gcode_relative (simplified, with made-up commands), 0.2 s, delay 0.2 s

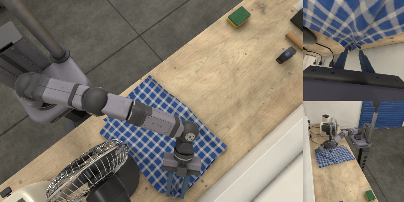R 690 170 48, 53 -58 -62, 74 67 1, 42. Camera 536 183 926, -20 16 -97, 63 78 0

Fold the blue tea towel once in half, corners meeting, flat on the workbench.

G91 G1 X-2.2 Y2.4 Z13.8 A0.0 B0.0 C0.0 S56.2
